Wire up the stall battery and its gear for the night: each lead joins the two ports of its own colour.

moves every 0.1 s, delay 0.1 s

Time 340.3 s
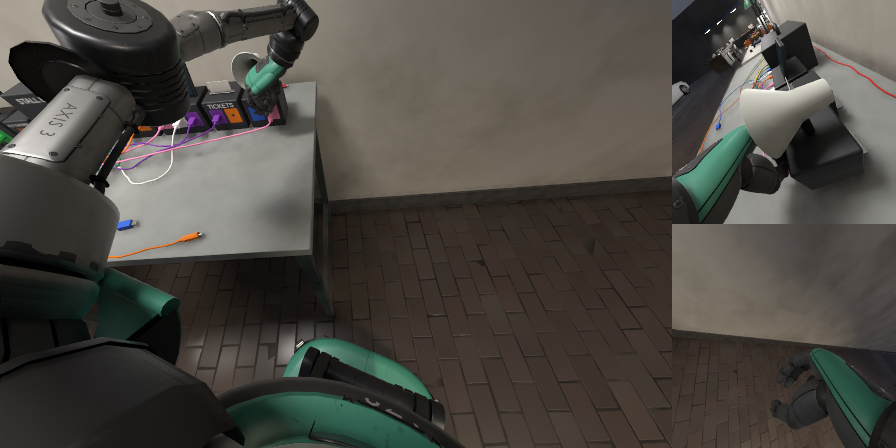C557 R616508268500600500559500581024t515527624i524566625m506566625r490540566l479539559e619519191 L449582397493599512598505517000t514453621i523445625m506439625r490458558l479459553e441524320 E521546

L500501492i500501499r500501502e488491498
L501501486r500501501
L501500488r500500501l501500501
hold
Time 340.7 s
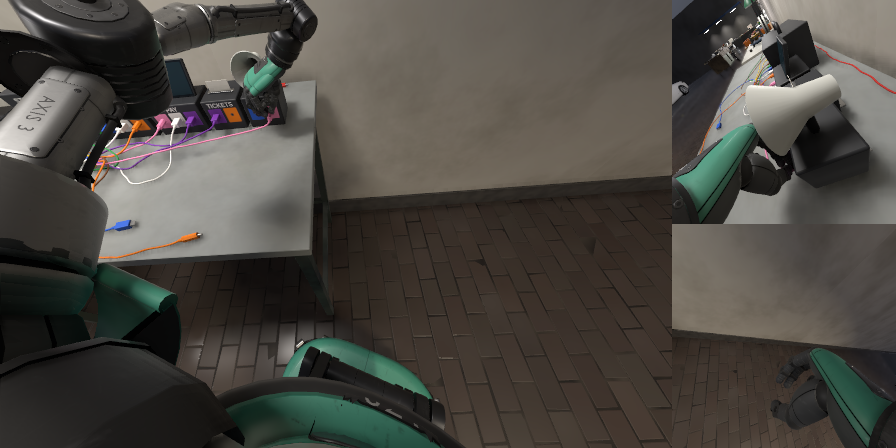C557 R616507268500600500559500581024t515527624i524566625m506566625r490540566l479539559e619519191 L449582393494599512599504516000t515456622i523445624m506439625r490459561l478460555e436520318 E521546

L500500499
hold
hold
hold
hold
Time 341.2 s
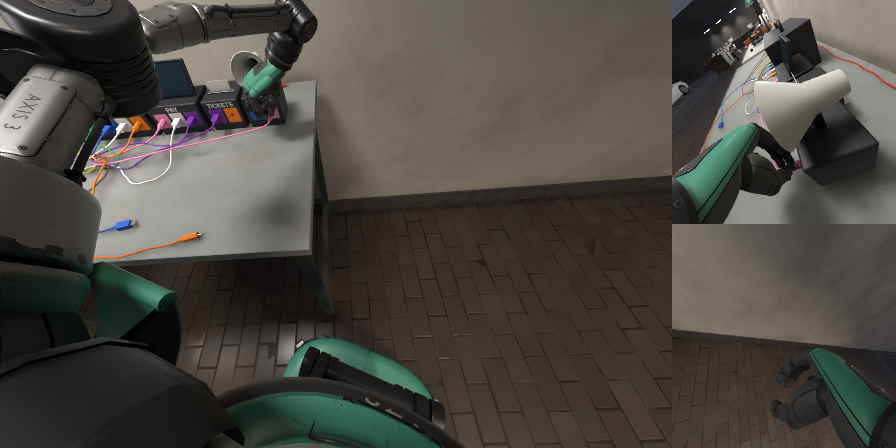C557 R616507268500600500559500581024t515527624i524566625m506566625r490540566l479539559e619519191 L449582392494599512599504516000t515456622i523445624m506440624r490459562l479460556e436520318 E521546

hold
Lt500502500i500499500r500500501
Lt500508502i500495501m500497501r500500502l500500502
Lt500514502i500491501m500495501
Lt500514502i500490501m500494501r500500502
Lt500509501r500500502l500500502
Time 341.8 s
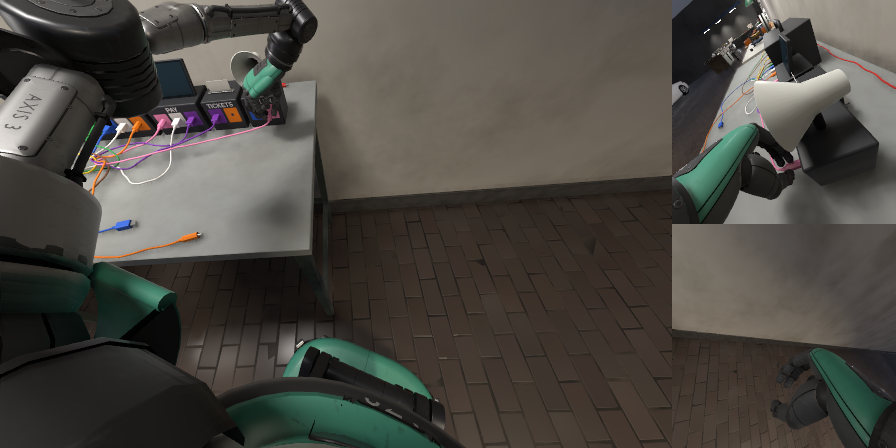C557 R616507268500600500559500581024t515527624i524566625m506566625r490540566l479539559e619519191 L449582392494599512599504516016t515468624i523438625m506436625r490459564l479460558e436520318 E521546

hold
Lr500501501
Lr500501501l500501501
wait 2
L500496497
L500491492
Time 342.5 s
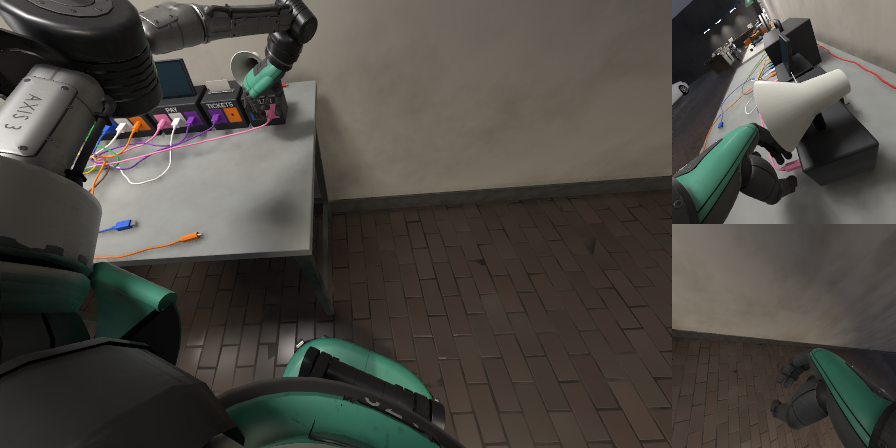C557 R616507268500600500559500581024t515527624i524566625m506566625r490540566l479539559e619519191 L449582392494599512599504516023t515472625i523434626m506434625r490460566l478461560e435520318 E521546

L500486484
L501483476
L501481468
L501480461
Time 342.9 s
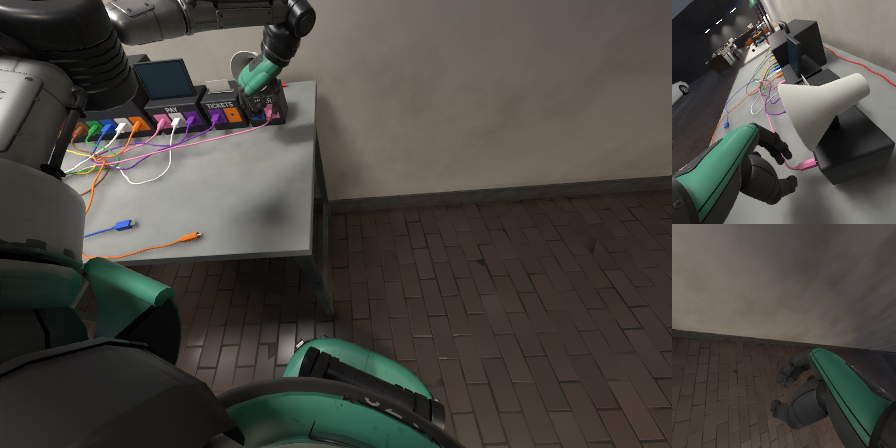C557 R616507268500600500559500581024t515527624i524566625m506566625r490540566l479539559e619519190 L449576385494599512599504516023t515472625i523434626m506434625r490460566l478461560e426515315 E521546

L500483462e473487488
L500486469
L501490478
L500495485
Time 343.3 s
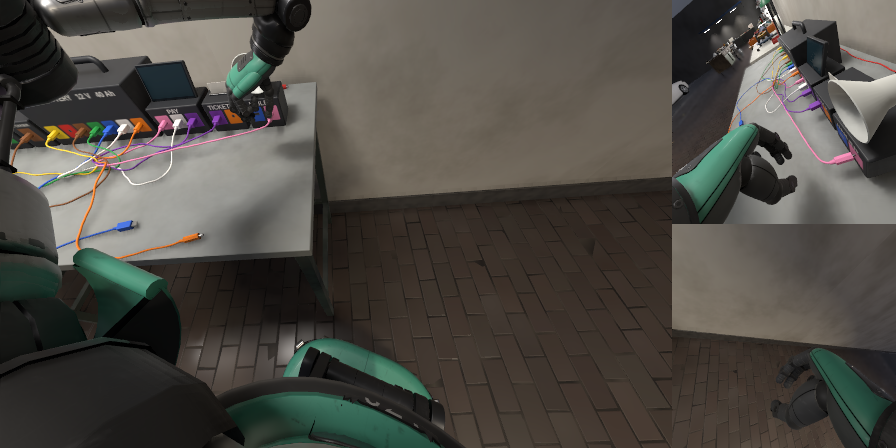C557 R616508268500600500559500581024t515527624i524566625m506566625r490540566l479539559e619519191 L450570371494599513599504516023t515472625i523434626m506434625r490460566l478461560e417512311 E521546

L500497492
hold
hold
hold
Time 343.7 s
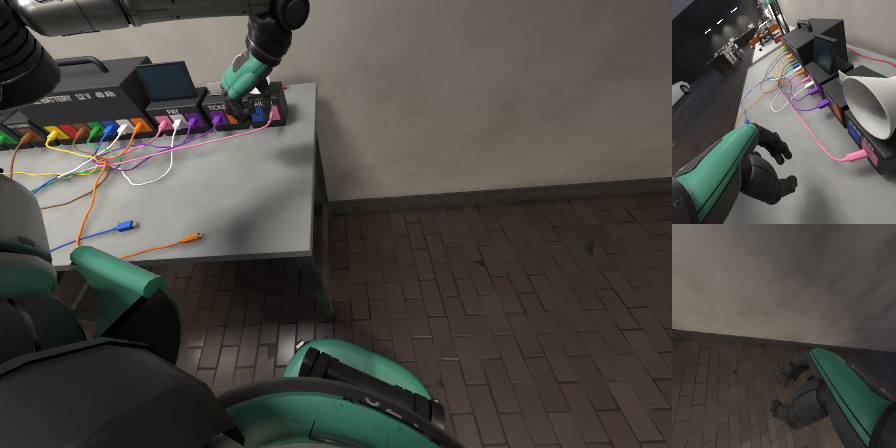C557 R616508268500600500559500581024t515527624i524566625m506566625r490540566l479539559e619519190 L449569368494599512599504516023t515472625i523434626m506434625r490460566l478461560e416512311 E521546

hold
L500502507i500501500m500501500
L499505515
L499510524
L498513531
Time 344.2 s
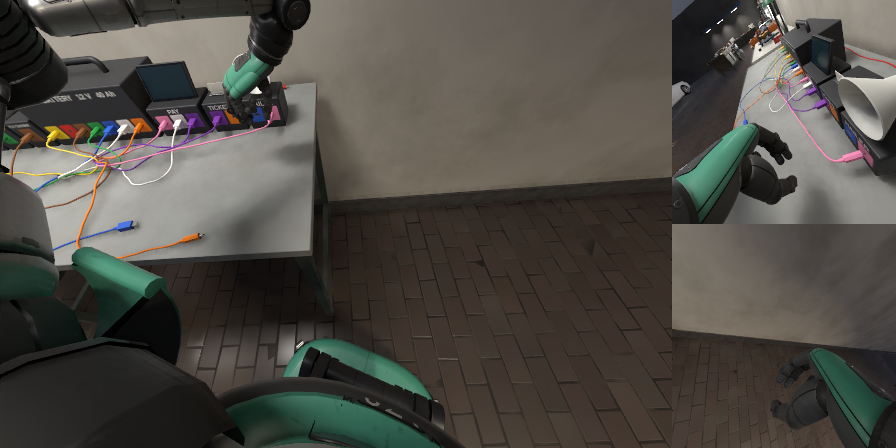C557 R616508268500600500559500581024t515527624i524566625m506566625r490540566l479539559e619519190 L449571372494599512599504517022t515472625i523435626m506435625r490460566l478461560e419513313 E521546

L498518539
L498521541
L499522534
L499519523
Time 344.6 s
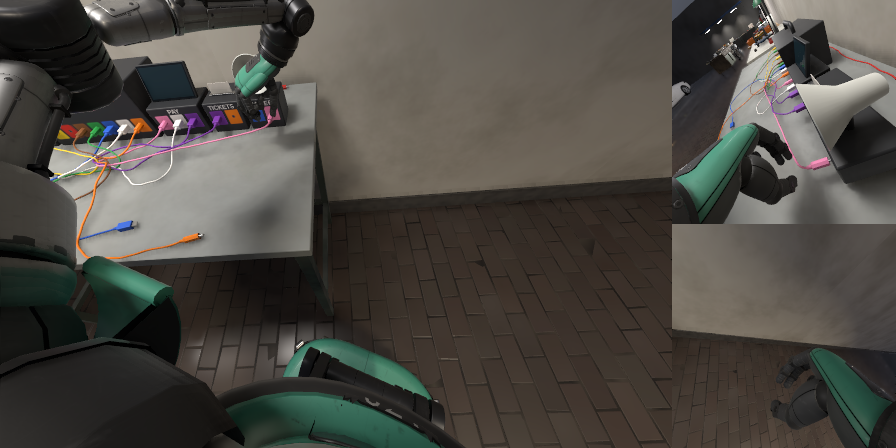C557 R616508268500600500559500581024t515527624i524566625m506566625r490540566l479539559e619519190 L449579388494599511599504517022t515472625i523435626m506435625r490460566l478461560e431519317 E521546

L499515513
L499511507
L500506503
hold
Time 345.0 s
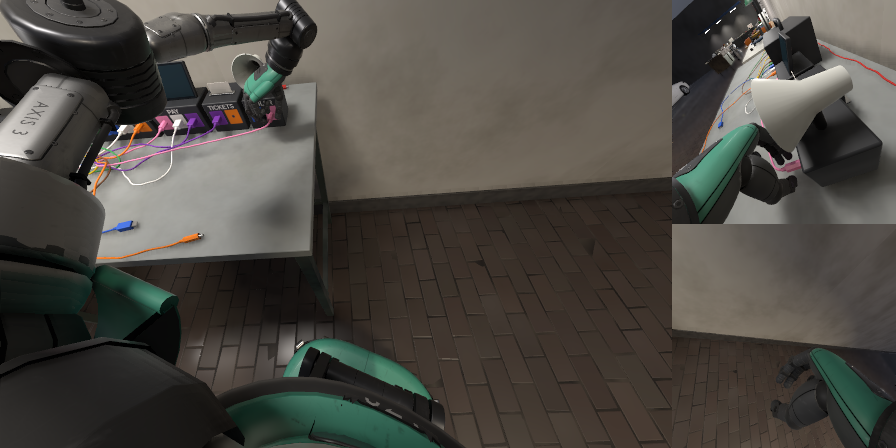C557 R616508268500600500559500581024t515527624i524566625m506566625r490540566l479539559e619519190 L449585393494599511599504516022t515472625i523435626m506435625r490460566l478461560e436523319 E521546

hold
hold
Lt500496500i500503500m500503500
Lt500494500i500505500m500505500
Li500506500m500505500
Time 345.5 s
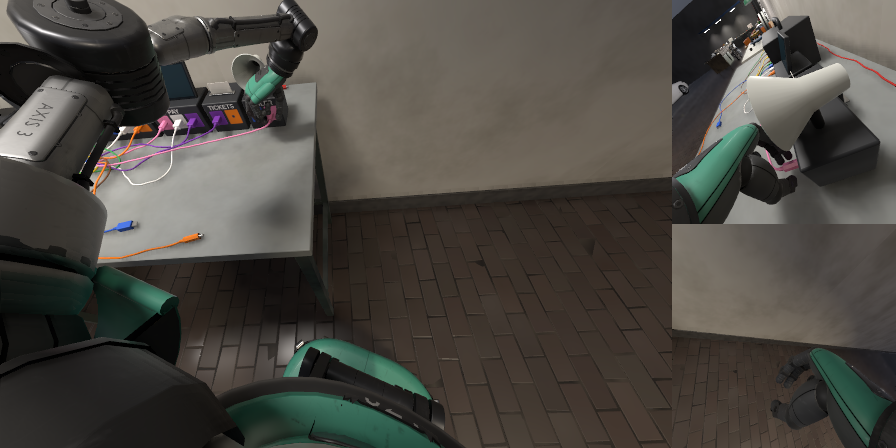C557 R616508268500600500559500581024t515527624i524566625m506566625r490540566l479539559e619519190 L449585393494599512599504516019t515470625i523437626m506436625r490460566l478461560e436523319 E521546

Lt500495500i500506500m500501500
Lt500495500i500500499
Lt500495499i500499499m500499499
Lt500495499
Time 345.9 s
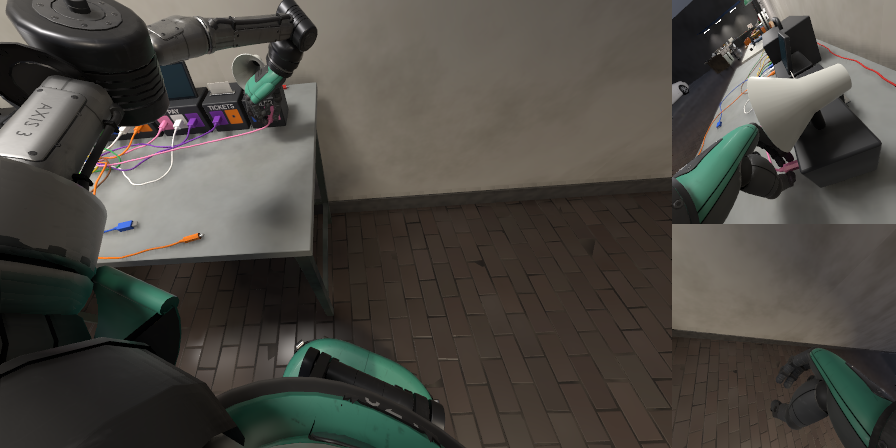C557 R616508268500600500559500581024t515527624i524566625m506566625r490540566l479539559e619519190 L448585393494599512599504516011t515464625i524439626m506438626r490460566l478461560e436523319 E521546

Li500506499m500504499l501500499
Lt501491497i499510498m500508498r500500497l501499498
Lt502485494i498513496m499511496l501500497
Lt502483493r500500497
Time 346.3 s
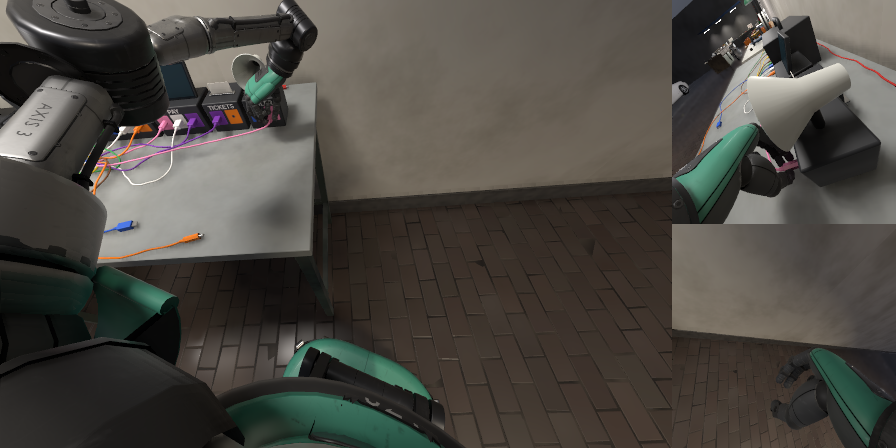C557 R616508268500600500559500581024t515527624i524566625m506566625r490540566l479539559e619519190 L448585393494599512599504516007t515463624i524440626m506439625r490460564l479461558e436523319 E521546

Lr500500497l500500497
Lt502483493r500500497
Lr500500497l501499498
Lr500500497l501499498
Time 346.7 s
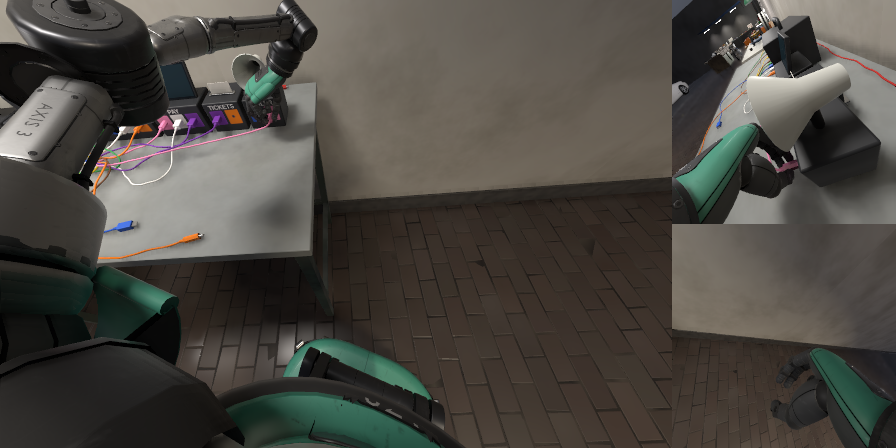C557 R616508268500600500559500581024t515527624i524566625m506566625r490540566l479539559e619519190 L449585393494599512599504516007t515462624i524440625m506440625r490460560l479460555e436523319 E521546

hold
L501498501r500499497l500500498
L501497502
Li498511497l500500498
L500499501500500500500
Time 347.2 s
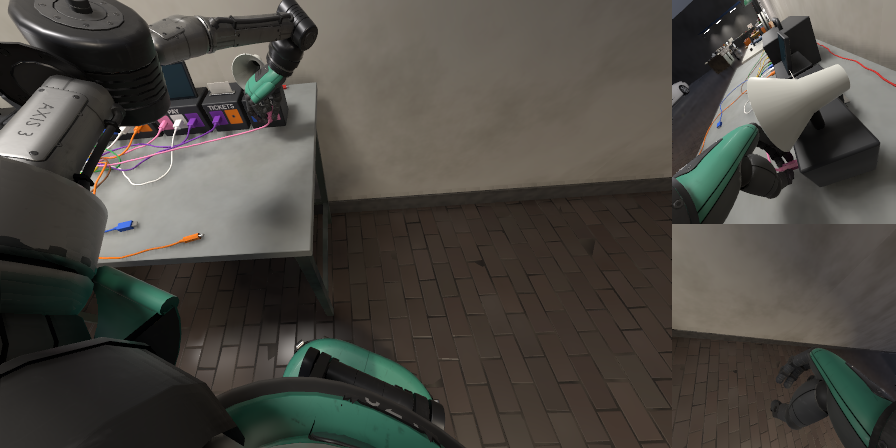C557 R616508268500600500559500581024t515527624i524566625m506566625r490540566l479539559e619519190 L449584393494599511599504516007t514462624i524440625m505440625r491459557l479460553e436523319 E521546

L500499501r499499499l500499499
hold
hold
L502499504t503478491i498513495m500511495r500498499l500499499
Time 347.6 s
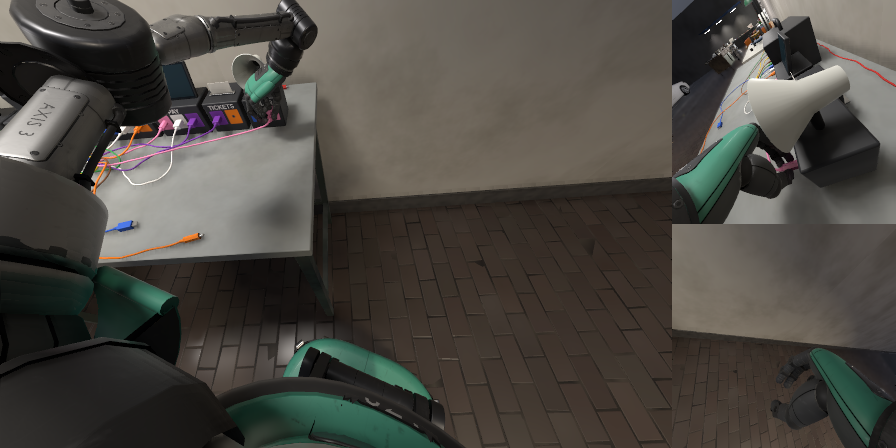C557 R616508268500600500559500581024t515527624i524566625m506566625r490540566l479539559e619519190 L449584393494599511599504517007t514462624i524440626m505440625r490458557l479459551e436523319 E521546

L503499507t503477490i498514494
L503499509t504477490
L502500511
L502501512
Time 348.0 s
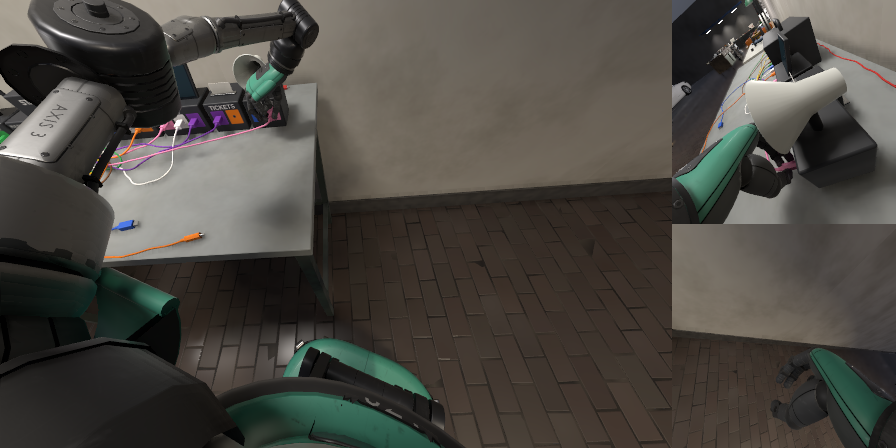C556 R616508268500600500559500581024t515527624i524566625m506566625r490540566l479539559e619519191 L449584395493599510598505517006t512460623i524441626m505438625r490457556l478458550e440524320 E521546

L503501513
L503501513
hold
hold
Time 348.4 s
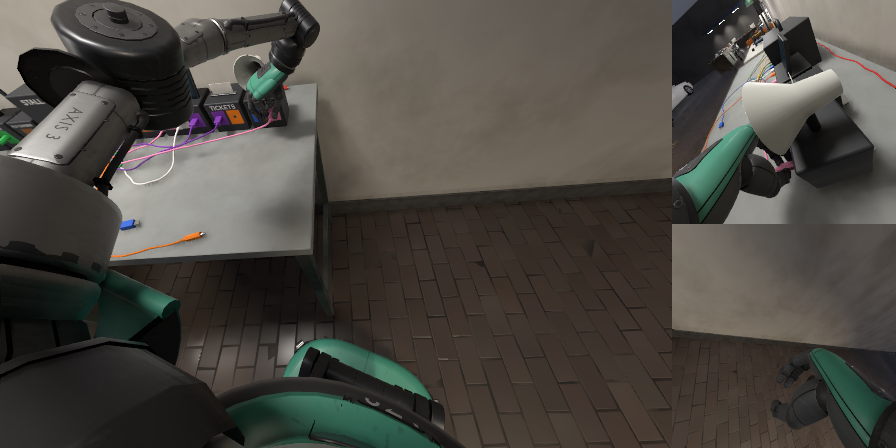C556 R616508268500600500559500581024t515527624i524566625m506566625r490540566l479539559e619519192 L449584397493599511598505518000t512455621i524443625m505438626r490457556l478458550e442525321 E521546

Lt505485493i498511496
Lt505492497i498507498m500511495l500500501
L501505503t504498500i499504499m500508497r500501501
Lt503501501r500501502l501501502
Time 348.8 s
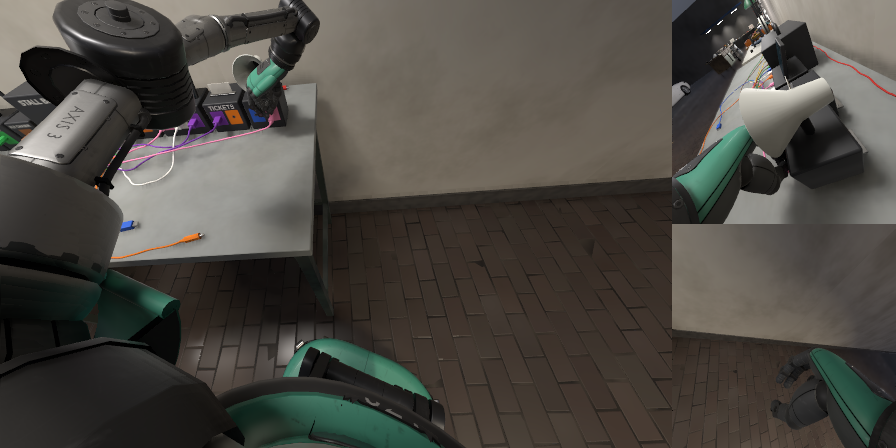C556 R616508268500600500559500581024t515527624i524566625m506566625r490540566l479539559e619519191 L449583398493599511598505517000t513448618i523445624m506439625r490457556l478458551e443525320 E521546

L502503500t502508504i500501500m500504499r500501503l501501502
L501501497t502509504i499500500r500501503l501501503
L501501492i499500500m500503499r500501503l500501503e488491500
L501501487i500501500
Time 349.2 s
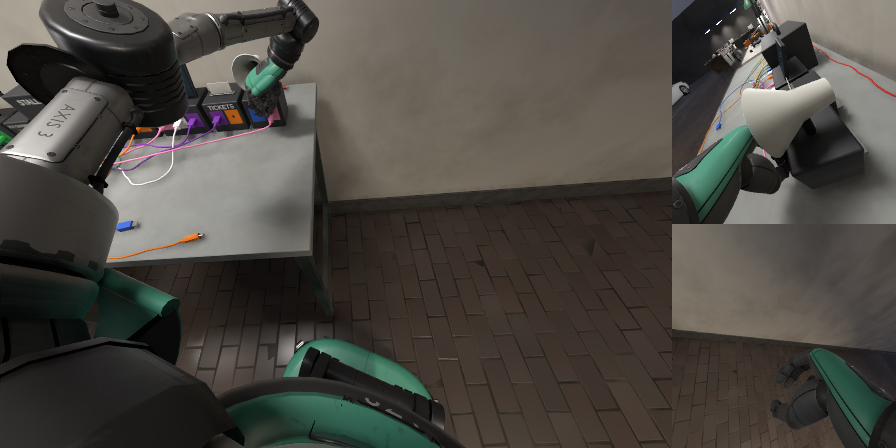C557 R616508268500600500559500581024t515527624i524566625m506566625r490540566l479539559e619519190 L449583396493599512599505516000t514455622i523445625m506440625r490458560l479460554e440523319 E521546

L502500482r500501502
L502500480t501500500l501500501
L501500486t501499500m500503499
hold
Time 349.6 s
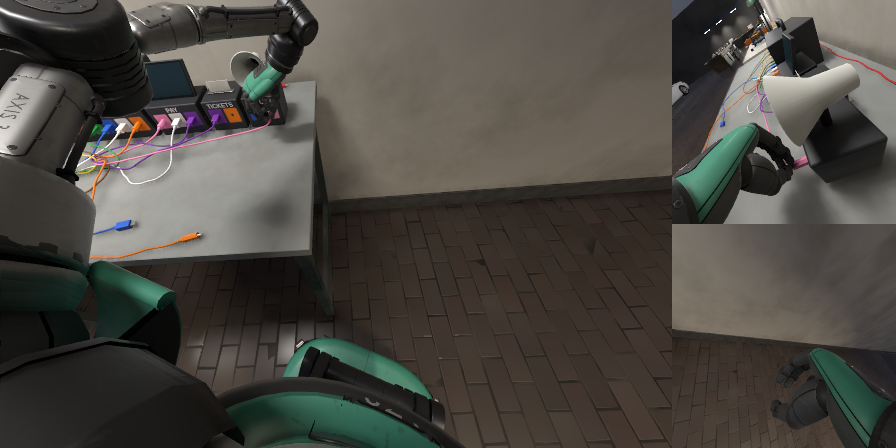C557 R616507268500600500559500581024t515527624i524566625m506566625r490540566l479539559e619519191 L449582389494599512599504516000t516457622i523445625m506443624r490459562l479460556e432519318 E521546

Lt500499500
hold
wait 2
Lt500505501i500498500m500497501r500500502l500500501
Lt500512501i500493500m500494501l500501502
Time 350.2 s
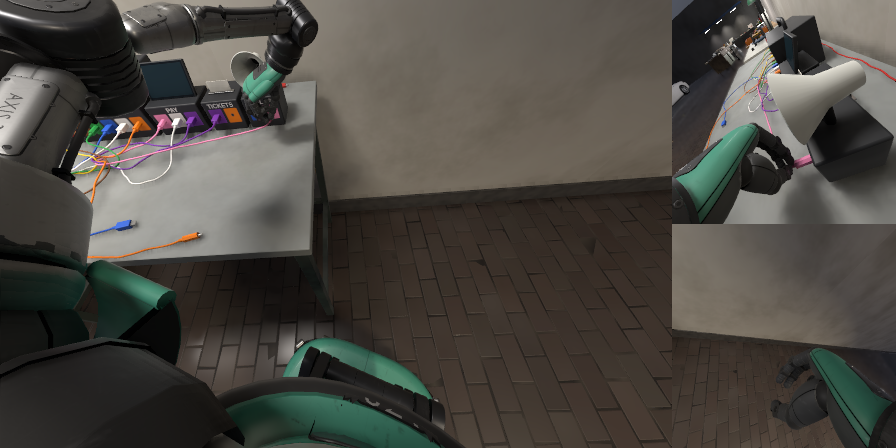C557 R616507268500600500559500581024t515527624i524566625m506566625r490540566l479539559e619519191 L449582389494599511599504517000t515456623i523445625m506443624r490459562l479460556e432519317 E521546

Lt500515501i500490500m500492501r500500504l500501504
Lt500511501r500500502l500501502
Lr500500502l500500502
hold
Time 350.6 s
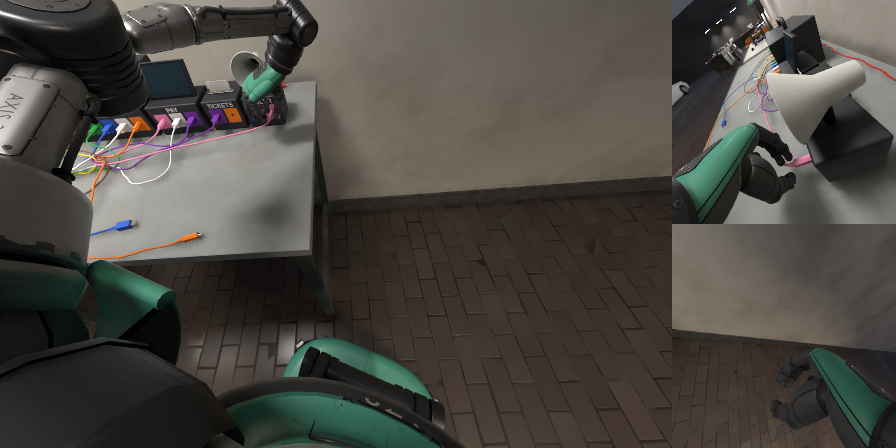C557 R616507268500600500559500581024t515527624i524566625m506566625r490540566l479539559e619519190 L449582389494599511599504516020t515470624i523435625m506436625r490460565l479461559e432519317 E521546

hold
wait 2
L499499501
L499499504501502500500
L498500507502503501500
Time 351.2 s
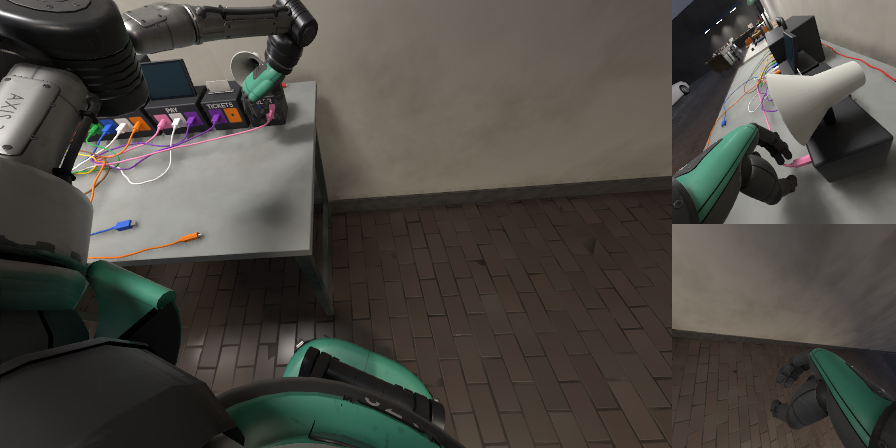C557 R616507268500600500559500581024t515527624i524566625m506566625r490540566l479539559e619519190 L449582389494599512599504516021t515471624i523435625m506435625r490460566l479461560e432519317 E521546

L498503509502503501500
L498505510502502501500
L498505508501501500500
L499504505
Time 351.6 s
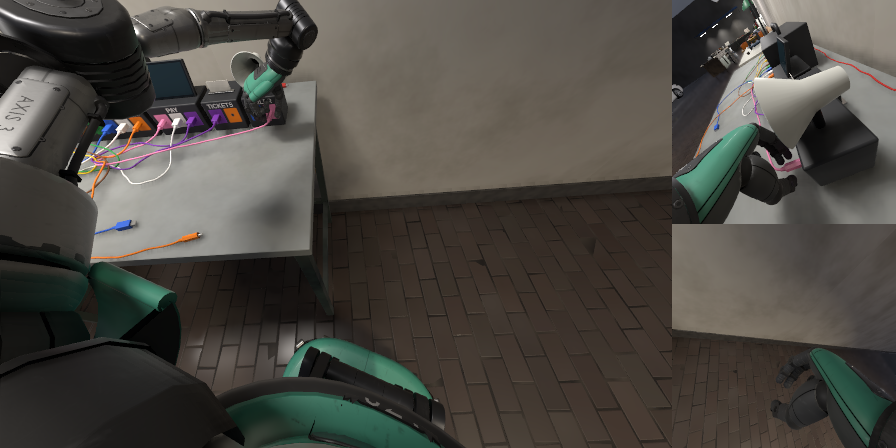C557 R616507268500600500559500581024t515527624i524566625m506566625r490540566l479539559e619519190 L448584393493599514599505513021t515471624i523435625m506435625r490460566l479461560e434521318 E521546

hold
hold
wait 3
Lt500496500i500502500
Lt500495500i500503500
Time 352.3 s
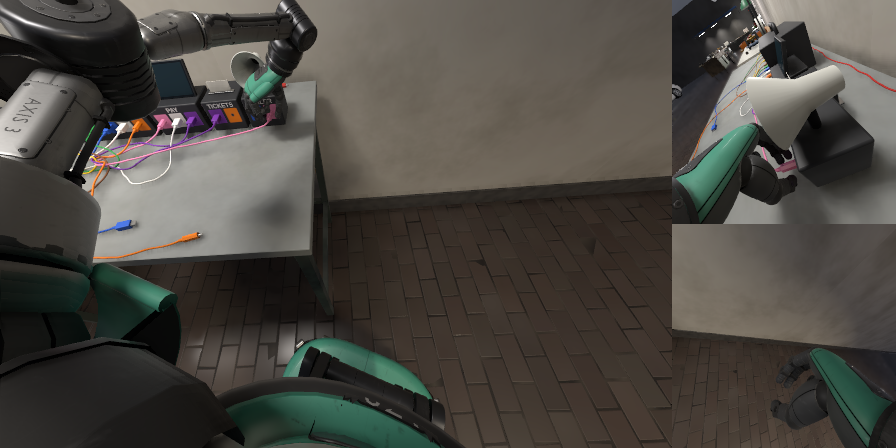C557 R616507268500600500559500581024t515527624i524566625m506566625r490540566l479539559e619519190 L448584394493599514599505513022t515471624i523435625m506434625r490460566l479461560e434521318 E521546

Li500503500m500499500
Lt500496500i500503500m500499500
Lt499496500i500504500m499500500
Li500499500m499500500
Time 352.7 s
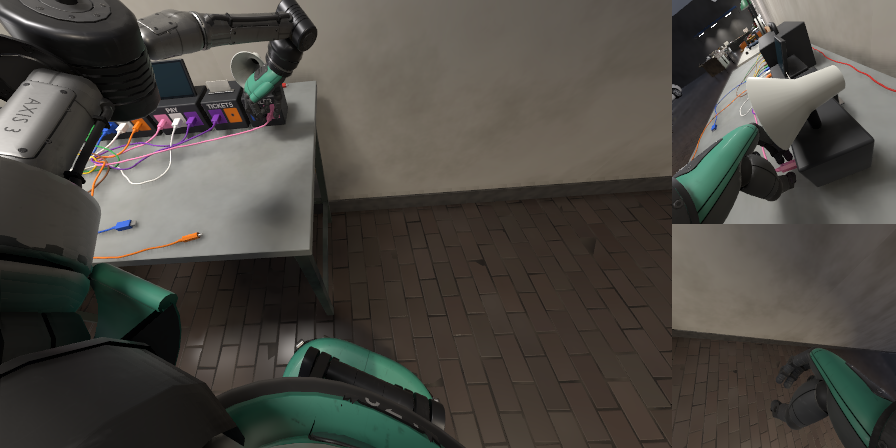C557 R616507268500600500559500581024t515527624i524566625m506566625r490540566l479539559e619519190 L448584394493599514599505513015t516466624i524438625m506434625r490460566l479461560e434521318 E521546

Lt500496500m500500501
L500500500t500496500m501500500
Lt500496500
Lt501492497i499504499m500505498l500500499
Lt503480491i499511497m499511496r500500497l500500497
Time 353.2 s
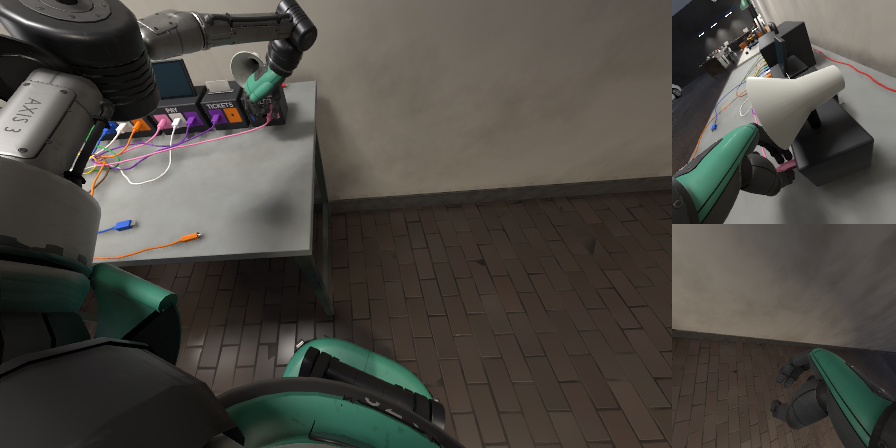C557 R616507268500600500559500581024t515527624i524566625m506566625r490540566l479539559e619519191 L448584394493599514599505513011t515462625i523437625m507434625r490460566l479461560e434521318 E521546

Lt504471485i498515495m499516493l501500497
hold
Lt504471485i498515494m499515493r500500497l501499497
hold
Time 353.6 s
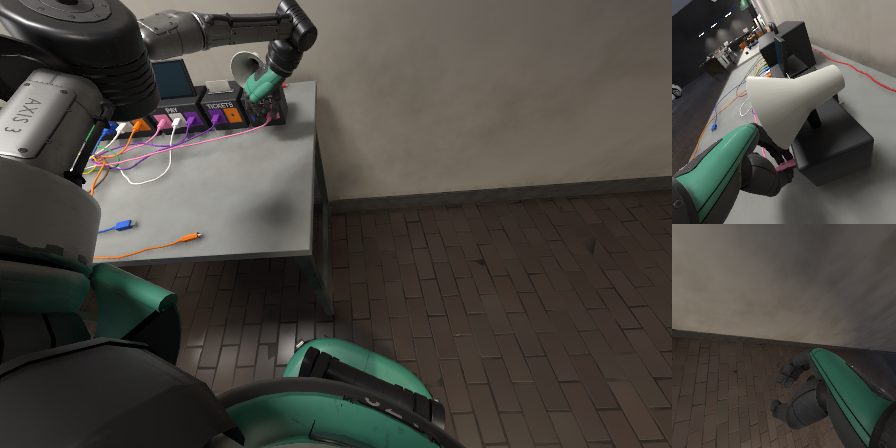C557 R616507268500600500559500581024t515527624i524566625m506566625r490540566l479539559e619519191 L448584394493599514599505512008t515460623i524439625m506435625r491460563l479461556e434521318 E521546

Lt505470484i497515494m499516493r500500497
Li497515494r499500497l500500498
L499500501t505469483i497516494m500516493l500500498
L499500503r500499497l500500498
L500500505r500499498l500499498
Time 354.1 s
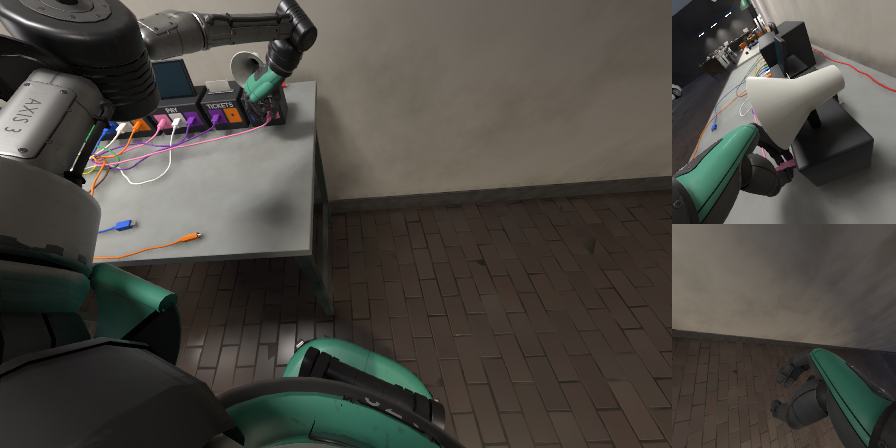C557 R616507268500600500559500581024t515527624i524566625m506566625r490540566l479539559e619519191 L448584394493599514599505512007t514460623i524439625m506436625r490460559l479460553e435521318 E521546

L500500507
L500501508
Lr500499499l500499499
L500501506
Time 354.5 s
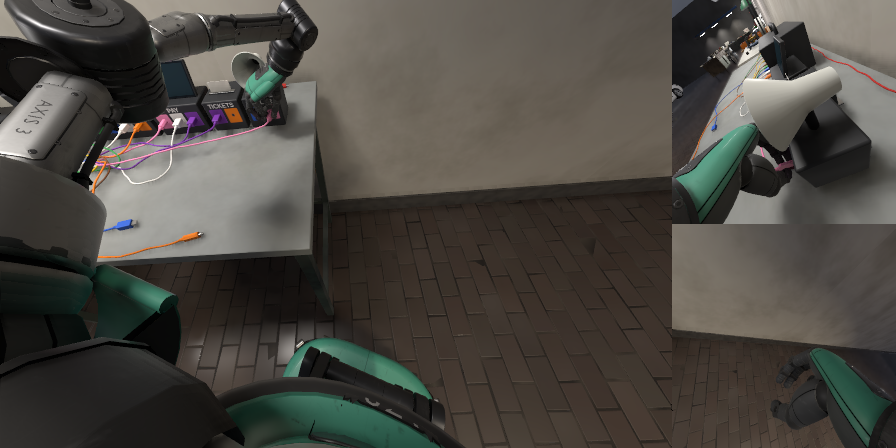C557 R616507268500600500559500581024t515527624i524566625m506566625r490540566l479539559e619519191 L449584395493599514599505513007t511459623i524439625m506435625r490459557l478459551e437522319 E521546

hold
Lt511469484r499499499
Lt512466481i497518493m499519492
L500501507t512465480i497518492m499519491
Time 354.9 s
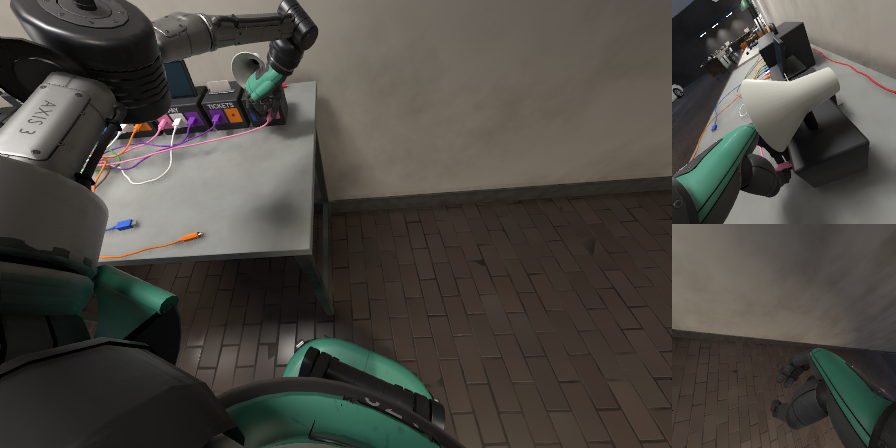C557 R616507268500600500559500581024t515527624i524566625m506566625r490540566l479539559e619519191 L449584395493599514599505513007t511459623i524439625m506435625r490457556l478458551e437522319 E521546

L500501508i497519492
L500501509t513465479
L500502509t510465480i497518493
L500502509
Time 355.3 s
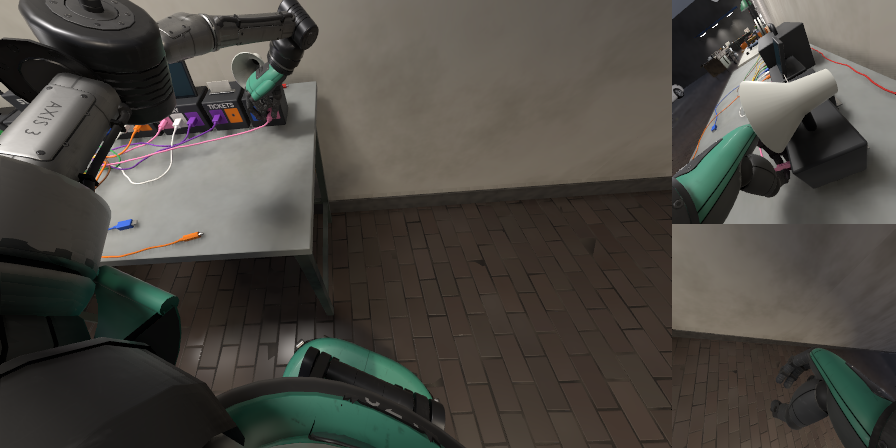C557 R616507268500600500559500581024t515527624i524566625m506566625r490540566l479539559e619519191 L449584396493599513599505513006t508459622i523440624m504435625r489457556l478458551e438523320 E521546

hold
hold
hold
L501502506501498500500t514463477i499520491m501521490
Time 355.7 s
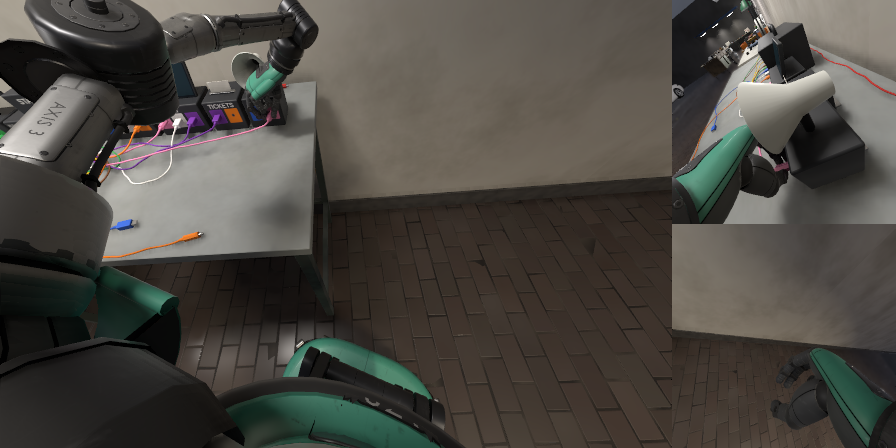C557 R616507268500600500559500581024t515527624i524566625m506566625r490540566l479539559e619519191 L448584397493599514599505513006t506458622i521439625m504435625r489457556l478458551e439523320 E521546

L501502507501495500500t515460475i499521491m501522489
L502502507501494500500t515460474i498521490
L502501507501494499500i496520491
L502502507
